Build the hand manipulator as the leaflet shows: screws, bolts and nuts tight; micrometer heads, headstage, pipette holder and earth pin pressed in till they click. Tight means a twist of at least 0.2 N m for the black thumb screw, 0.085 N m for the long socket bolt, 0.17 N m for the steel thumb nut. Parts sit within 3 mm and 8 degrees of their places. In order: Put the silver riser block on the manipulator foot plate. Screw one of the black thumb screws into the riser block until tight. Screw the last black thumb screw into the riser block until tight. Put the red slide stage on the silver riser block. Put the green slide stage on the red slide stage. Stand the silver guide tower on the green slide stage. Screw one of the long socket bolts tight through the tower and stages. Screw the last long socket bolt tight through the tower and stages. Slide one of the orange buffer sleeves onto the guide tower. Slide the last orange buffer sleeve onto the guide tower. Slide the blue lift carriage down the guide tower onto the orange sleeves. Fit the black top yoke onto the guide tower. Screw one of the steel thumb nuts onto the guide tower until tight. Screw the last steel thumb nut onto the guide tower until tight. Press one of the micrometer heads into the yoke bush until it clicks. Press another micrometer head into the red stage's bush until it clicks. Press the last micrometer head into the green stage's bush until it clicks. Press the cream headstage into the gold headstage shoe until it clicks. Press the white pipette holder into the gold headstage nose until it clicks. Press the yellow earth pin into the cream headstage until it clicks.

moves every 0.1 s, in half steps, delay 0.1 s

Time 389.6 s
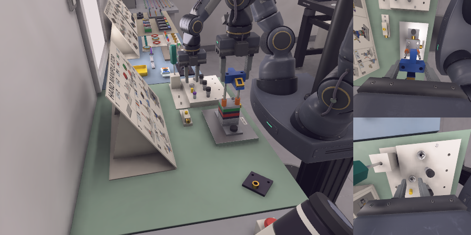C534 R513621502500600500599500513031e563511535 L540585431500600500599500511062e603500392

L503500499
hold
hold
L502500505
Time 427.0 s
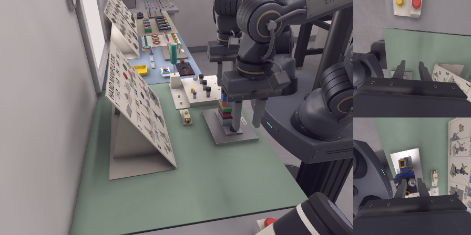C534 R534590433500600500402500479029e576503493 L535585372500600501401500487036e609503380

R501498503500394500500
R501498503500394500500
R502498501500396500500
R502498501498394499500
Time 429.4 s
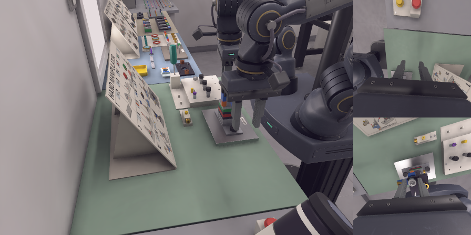C534 R534590433500600500494500600029e549514509 L535585372500600501401500487036e609503380

hold
R500500500500502500471
hold
hold
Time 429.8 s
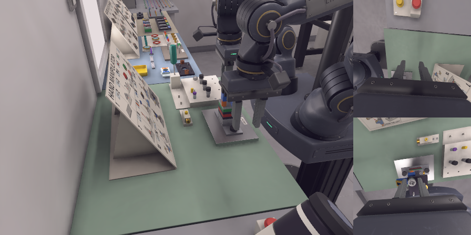C534 R534590433500600501493499600029e549514508 L535585372500600501401500487036e609503380

hold
hold
hold
R504498502500522500500
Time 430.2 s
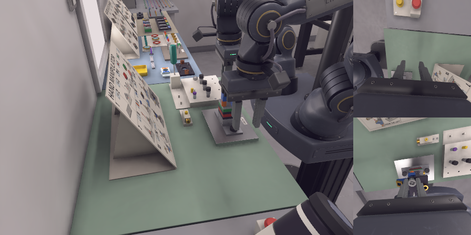C534 R534590433500600501493499600020e549514508 L535585372500600501401500487036e609503380

R504498502500564500500
R504498502500594500500
R504498502500602500500
R504498502500604500500
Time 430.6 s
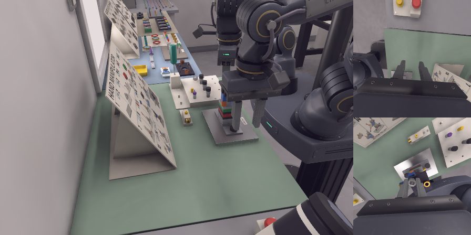C534 R534590433500600500542499591020e553511507 L535585372500600500401500487036e609503380

R504498502500604500500
R504498502500604500500
R502498501500606500500
R502498501500604500500
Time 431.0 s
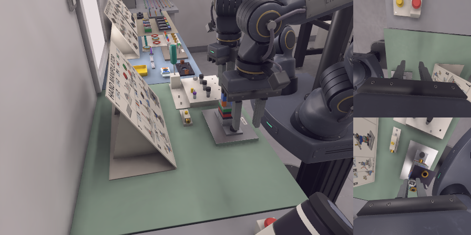C534 R534590433501600500597499526020e558508504 L535585372500600500401500487036e609503380

R502498501502604501500
R502498501502604501500
R502498501500604500500
R502498501500606500500
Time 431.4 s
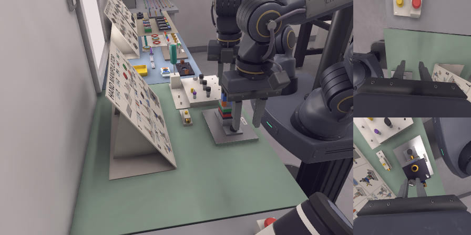C534 R534590433501600500591500460020e563506502 L535585372500600500401500487036e609503380

R502498501500604500500
R502498501500604500500
R502498501500606500500
R501498503502606501500
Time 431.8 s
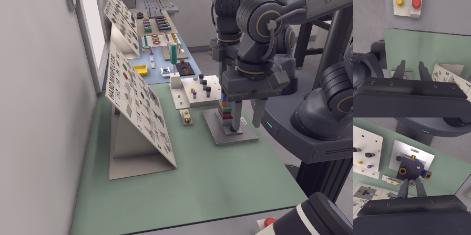C534 R534590433501600500537500407020e567505499 L535585372500600500401500487036e609503380

R501498503502608501500
R501498503502606501500
R501498503500606500500
R501498503500604500500
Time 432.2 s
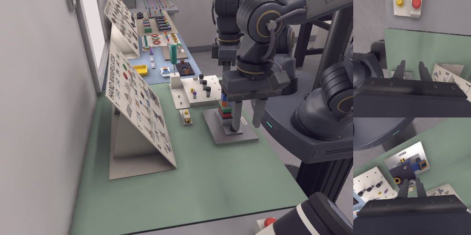C534 R534590433501600500453500412020e572503496 L535585372500600501401500487036e609503380

R501498503502608501500
R501498503502608501500
R501498503500608500500
R501498503500606500500
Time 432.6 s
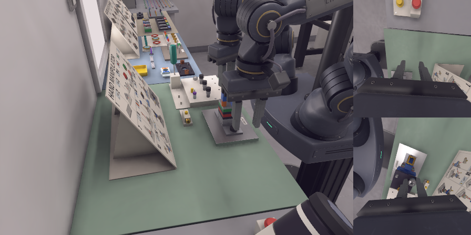C534 R534590433501600500404501471022e576503493 L535585372500600500401500487036e609503380

R502498501500606500500
R502498501499584502500
R501498503500544500500
hold
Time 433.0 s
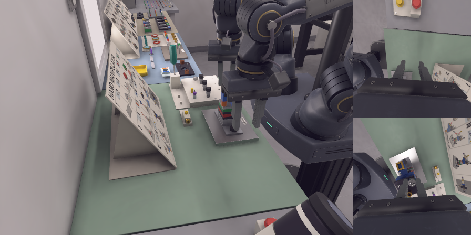C534 R534590433500600500404500527021e580502490 L535585372500600501401500487036e609503380

R501498503500502500500
hold
R501498503500500500510
R501498503500500500509
hold
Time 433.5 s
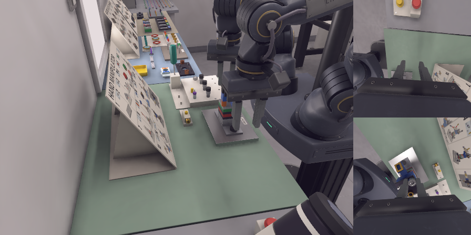C534 R534590433501600500404501527030e580502490 L535585372500600501401500487036e609503380

hold
hold
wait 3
R504482502
R503466504499496502500
